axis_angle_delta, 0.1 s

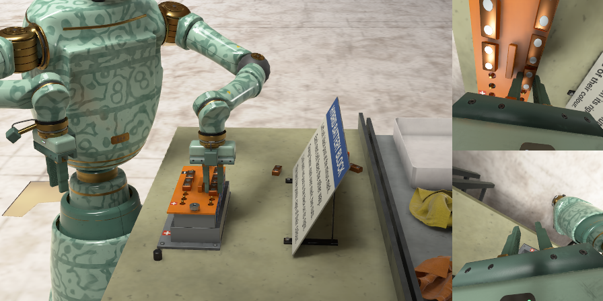R 458 -336 218, -1 0 -100, -100 -3 1, 31. L 515 53 107, 1 -1 -100, 70 71 0, 21. Base. Camera 1807 -942 875, -72 58 -38, 63 78 -2

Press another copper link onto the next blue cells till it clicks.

right position: 0.1 0.0 -0.1; rotation: -0.08 0.99 0.08 0.1
left position: -0.1 0.1 -1.2; rotation: -0.81 0.55 0.21 0.1; gripper: 0.0
base: 0.0 0.0 0.0
